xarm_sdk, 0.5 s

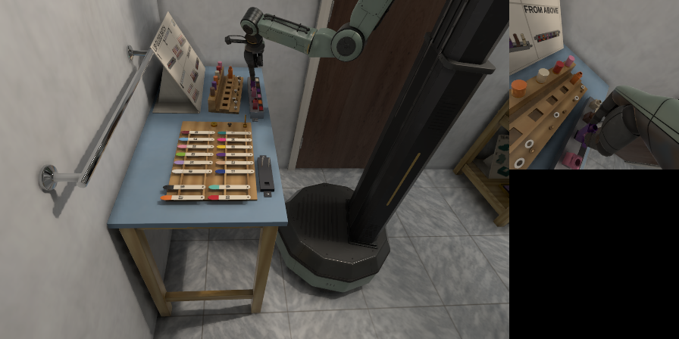R 517 -212 859, -16 10 -98, 18 -98 -12, 5, tips 19 39 148, 22 72 150, 8 54 76, -13 51 68. Base. Camera 328 937 1415, 9 -71 -69, -98 -18 6
arm.set_servo_cartesian([517.2, -211.7, 859.2, -172.8, 7.9, 11.4])
arm.set_gripper_position(39)
arm.move_thumb(19.3, 38.7, 148.2)
arm.move_index(21.8, 72.3, 150.3)
arm.move_middle(8.4, 53.8, 76.2)
arm.move_ring(-13.4, 50.7, 67.7)
base.move(0.0, 0.0, 0.0)

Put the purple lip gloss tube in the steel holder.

arm.set_servo_cartesian([516.7, -211.9, 853.1, -173.7, 8.7, 11.2])
arm.set_gripper_position(0)
arm.move_thumb(21.2, 50.2, 145.0)
arm.move_index(23.2, 60.0, 145.8)
arm.move_middle(8.4, 53.6, 76.2)
arm.move_ring(-14.2, 51.4, 67.2)
base.move(-0.2, 0.0, 0.0)
